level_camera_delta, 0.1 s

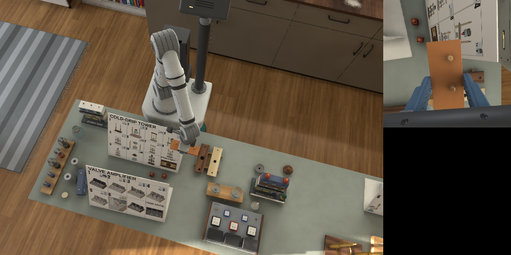R -2 1417 515, -13 99 4, 28 0 96, 49. Base. Camera 2474, 2 92 40, 100 -3 0

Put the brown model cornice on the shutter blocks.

R436492509500500501490 B500500500
